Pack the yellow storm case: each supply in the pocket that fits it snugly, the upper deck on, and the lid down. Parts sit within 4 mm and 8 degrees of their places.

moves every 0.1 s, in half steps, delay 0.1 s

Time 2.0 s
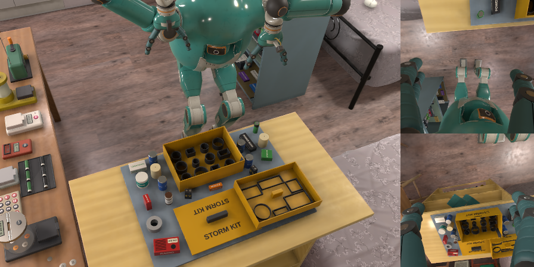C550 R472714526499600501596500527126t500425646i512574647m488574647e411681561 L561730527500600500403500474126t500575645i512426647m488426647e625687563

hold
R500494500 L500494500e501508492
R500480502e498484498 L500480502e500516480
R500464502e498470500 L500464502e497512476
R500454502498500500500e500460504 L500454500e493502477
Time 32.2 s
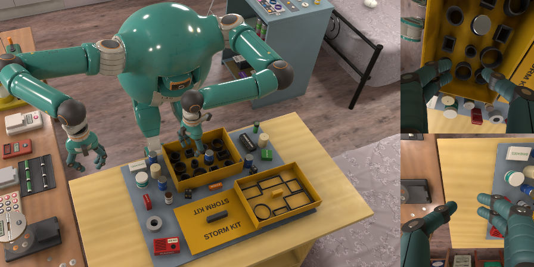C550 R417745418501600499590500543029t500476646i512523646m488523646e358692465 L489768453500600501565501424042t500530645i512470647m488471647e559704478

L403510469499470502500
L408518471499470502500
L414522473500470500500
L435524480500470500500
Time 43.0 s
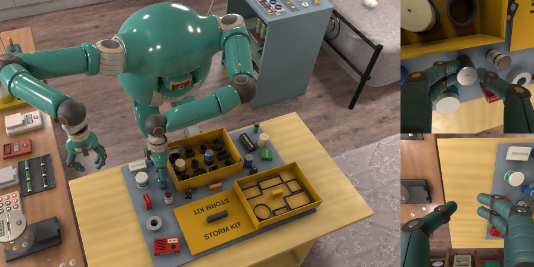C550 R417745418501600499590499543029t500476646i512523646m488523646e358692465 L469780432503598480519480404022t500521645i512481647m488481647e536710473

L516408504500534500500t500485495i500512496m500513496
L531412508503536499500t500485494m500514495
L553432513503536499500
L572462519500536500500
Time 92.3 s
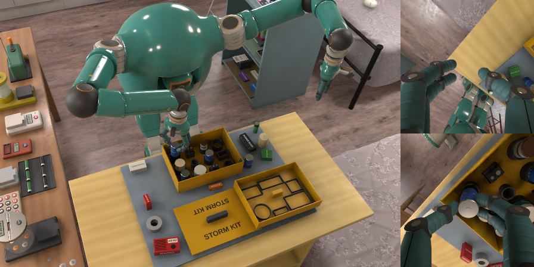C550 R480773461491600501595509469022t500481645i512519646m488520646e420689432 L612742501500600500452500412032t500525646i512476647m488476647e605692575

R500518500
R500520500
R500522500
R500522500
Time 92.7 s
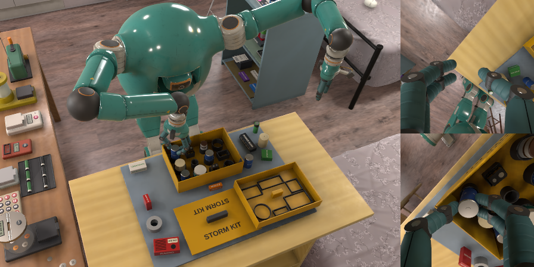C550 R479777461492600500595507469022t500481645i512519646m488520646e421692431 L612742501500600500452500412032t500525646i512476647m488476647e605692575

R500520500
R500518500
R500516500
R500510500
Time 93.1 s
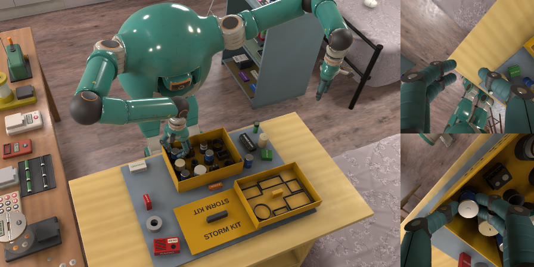C550 R480781461492600500595507469021t500481645i512519646m488520646e422695431 L612742501500600500452500412032t500525646i512476647m488476647e605692575

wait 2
R499504502t500508498i500494499m500494499
R499500502t500501500i500500501m500500501
R500500500t500499500i500501500m500501500
R503498499t500497500i500502500m500502500
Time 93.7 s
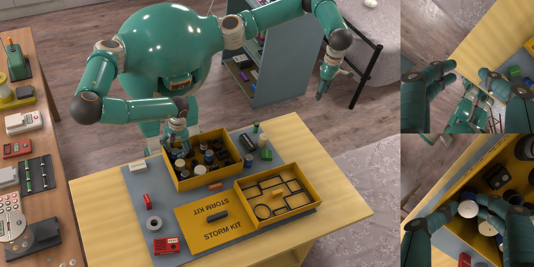C550 R480781461492600500595507469023t500480645i512520647m488520646e422695431 L612742501500600500452500412032t500525646i512476647m488476647e605692575

R503478499i500502499m500502499
R498456495501498498500
R487442473501486498500m500500499
R478442448501474498500t500499500i500501500m500501500e438468514
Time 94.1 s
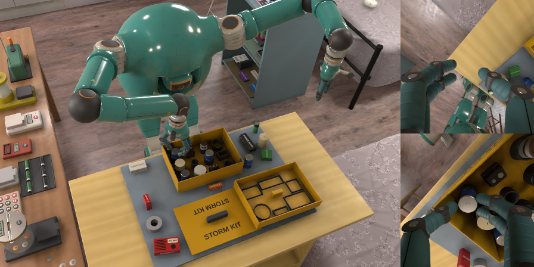C550 R480777461493600500595507470028t500477645i512522646m488522646e420693431 L612742501500600500452500412032t500525646i512476647m488476647e605692575

R469458429503468497500i500502501m500501501
R463476416503466497500t500499500
R460492412501466498500t500499500
R460498412501466498500
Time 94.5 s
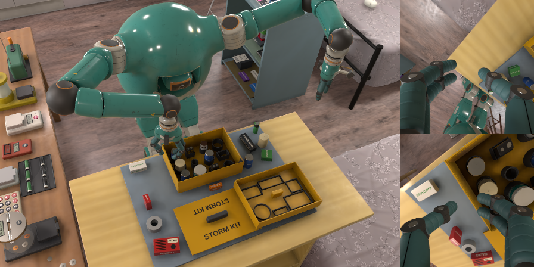C550 R472767444495600501600505495030t500476645i512523647m488523646e402690435 L612742501500600500452500412032t500525646i512476647m488476647e605692575

R461504411501466498500
R462510413499466497500e466508510
R462518413499466497500
R466522419499466497500
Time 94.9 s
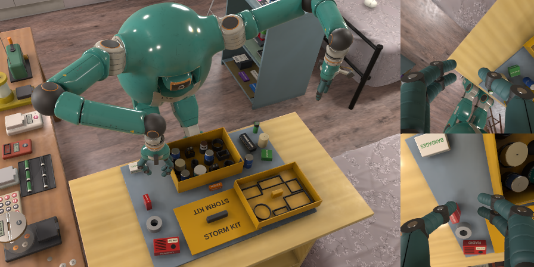C550 R464768425497600501598502520031t500475645i512523647m488523647e393693437 L612742501500600500452500412032t500525646i512476647m488476647e605692575

R471526438499466497500
R482526460499468497500
R492516482499480497500
hold
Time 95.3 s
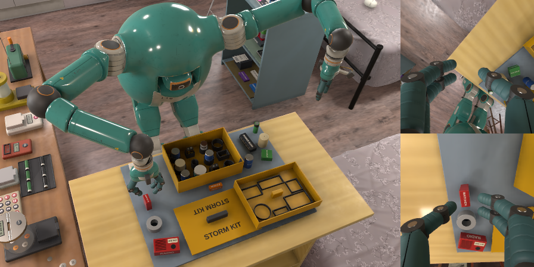C550 R459773413499600501591500541031t500475645i512523647m488523647e391696437 L612742501500600500452500412032t500525646i512476647m488476647e605692575

hold
hold
R501500498
R501508498t500501500i500498500m500499500
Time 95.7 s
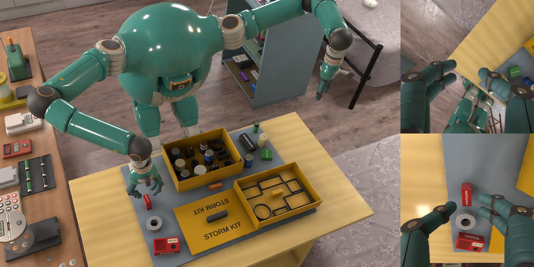C550 R459774412500600501590500544031t500475645i512523647m488523647e391697437 L612742501500600500452500412032t500525646i512476647m488476647e605692575

R500522500t500507499i500494499m500495499
R498534499t500502500i500498500m500498500
R498538499t500508498i500494499m500494499
R500534500t500499500i500501500m500500501
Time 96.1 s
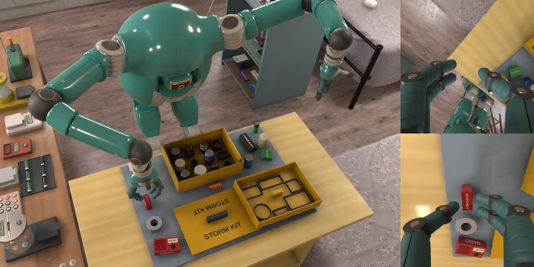C550 R459779412500600501590500543024t500479645i512520646m488521646e391699436 L612742501500600500452500412032t500525646i512476647m488476647e605692575

R502528501t500498501
R500518500
Rm500501500
hold
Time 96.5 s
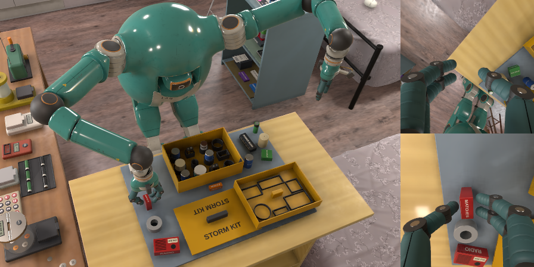C550 R459784412500600501590500543025t500478645i512521646m488520647e392701435 L612742501500600500452500412032t500525646i512476647m488476647e605692575

hold
Rt500505500i500496500m500494500
Rm500495500
Rt500505500i500496500m500494500
Rt500505500i500496500m500494500
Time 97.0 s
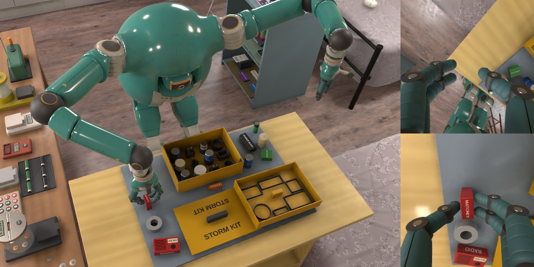C550 R459784412500600501590500543017t500482646i512517646m488516647e392701435 L612742501500600500452500412032t500525646i512476647m488476647e605692575

Rt500501500i500496500m500499500
Rt500502499i500499500m500498499
Rt500508497i500496498m500494497
Rt500514494i500492497m500489496
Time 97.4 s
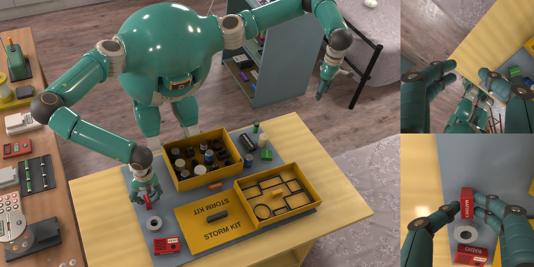C550 R459784412500600501590500543015t500483646i512516647m488515647e392701435 L612742501500600500452500412032t500525646i512476647m488476647e605692575

Rt500518492i500488495m500486494
Rt500516493
Rm500486495
R500498500
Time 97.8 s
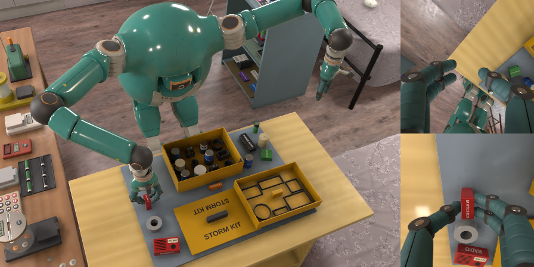C550 R459784412500600501590500543013t500485645i512516646m488514646e392701435 L612742501500600500452500412032t500525646i512476647m488476647e605692575

R500488500500508500500
R500470500500524500500e500478504
R507452505500534500500e502472505
R518434514500534500500
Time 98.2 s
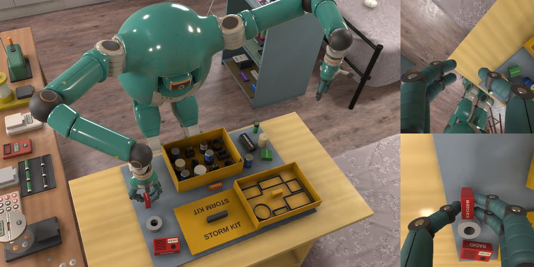C550 R459780412500600501595500532013t500485645i512516646m488514647e392699436 L612742501500600500452500412032t500525646i512476647m488476647e605692575

R532434526500534500500
R545444538499536502500
R556458547502536501500
R562468549502536501500
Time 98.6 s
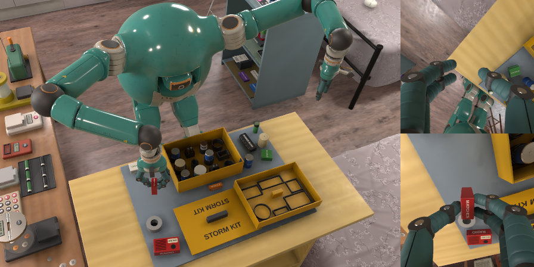C550 R468766420499600501600500503013t500485645i512516646m488514647e397693435 L612742501500600500452500412032t500525646i512476647m488476647e605692575

R565476553500536500500e554480490
R566482551500534500500e559476492
R565488553500534500500
R567492553500536500500
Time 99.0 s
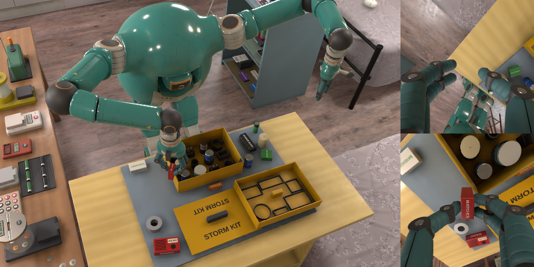C550 R483762432499600500597501476013t500485645i512516646m488514647e410688433 L612742501500600500452500412032t500525646i512476647m488476647e605692575

R567494553501536498500
R567496553501536498500e569488500
R567498553500536500500e574486504
R567500553500536500500e575490507
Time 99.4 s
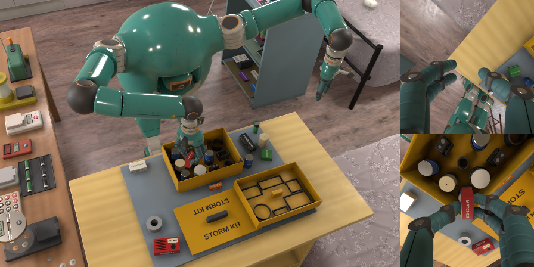C550 R497761444499600500587501451013t500485645i512516646m488514647e426686433 L612742501500600500452500412032t500525646i512476647m488476647e605692575

R567502553501536498500e573492511
R567506553501536498500e576496514
R565508553500536500500e577496519
R565512553500536500500e577498523
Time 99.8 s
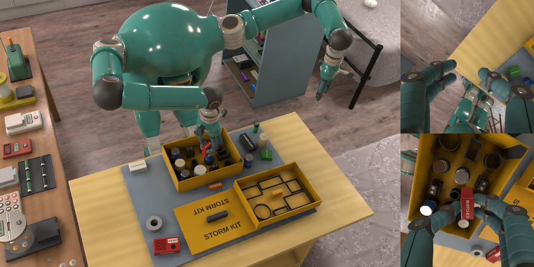C550 R512762455499600500570501429013t500485645i512516646m488514647e443685437 L612742501500600500452500412032t500525646i512476647m488476647e605692575

R561520551501534498500e573504523
R556530547501534498500e568510524
R541538532500536500500
R518544514500536500500
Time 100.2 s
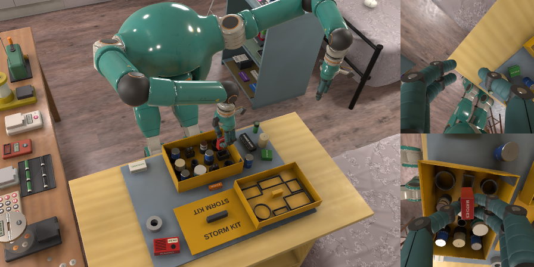C550 R523767465499600501552501415013t500485645i512516646m488514647e455685441 L612742501500600500452500412032t500525646i512476647m488476647e605691575

R504534502501526498500
R498516499501512498500
hold
hold
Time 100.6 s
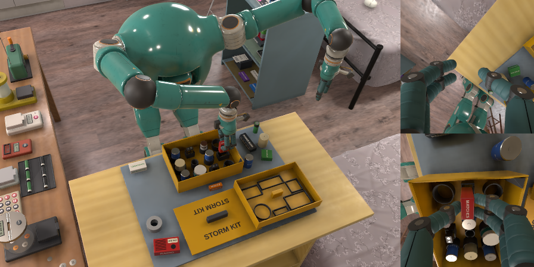C550 R524773465499600501538501407013t500485645i512516646m488514647e459689441 L612742501500600500452500412032t500525646i512476647m488476647e605692575

R500510500496494500500
R499520497491492501500
R498522499
R500520500498498499500
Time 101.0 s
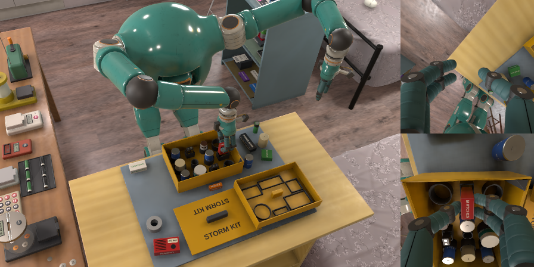C550 R524776465499600497541497409013t500485645i512516646m488514647e460690442 L612742501500600500452500412032t500525646i512476647m488476647e605692575

R502520501500498500500
R500522500
R500524500
R498524499
